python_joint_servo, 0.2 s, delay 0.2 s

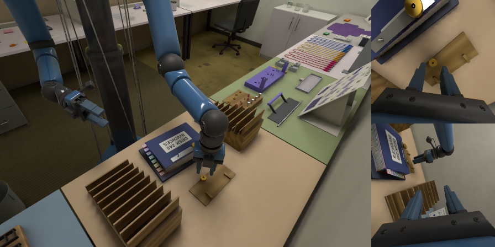R joints -11 -34 120 84 -32 10, 388 -39 207, 73 67 -10, 15 -2 99, 50. L joints 5 28 67 0 -95 -32, 599 265 70, 0 0 -100, 45 89 0, 35. Torso joints 794. Base. Camera 936 42 656, -68 27 -68, 33 94 5
right.servo_j([-0.188, -0.585, 2.098, 1.474, -0.552, 0.169])
right.gripper.move(0.050)
left.servo_j([0.093, 0.480, 1.175, -0.004, -1.653, -0.561])
left.gripper.move(0.035)
torso.move(0.794)
base.move(0.000, 0.000, 0.000)

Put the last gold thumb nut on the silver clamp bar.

right.servo_j([-0.186, -0.584, 2.097, 1.475, -0.553, 0.169])
left.servo_j([0.092, 0.485, 1.124, -0.004, -1.603, -0.501])
